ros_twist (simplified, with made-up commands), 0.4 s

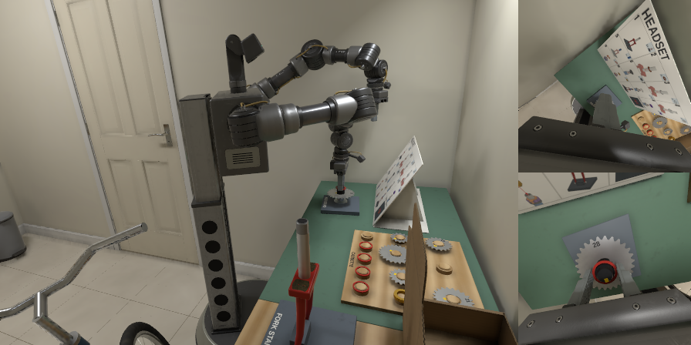R 453 32 863, 0 0 -100, -41 -91 0, 42. L 631 140 1124, 0 0 -100, 30 -95 0, 0. Base. Camera 79 -1183 1390, 2 94 -33, 100 -5 -8

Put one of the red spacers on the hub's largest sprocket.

right_twist: {linear: {x: 0.000, y: 0.000, z: -0.023}, angular: {x: 0.00, y: 0.00, z: 0.00}}
right_gripper: {position: 0.031}
left_twist: {linear: {x: 0.000, y: 0.000, z: 0.000}, angular: {x: 0.00, y: 0.00, z: 0.00}}
left_gripper: {position: 0.000}
cmd_vel: {linear: {x: 0.000, y: 0.000}, angular: {z: 0.000}}
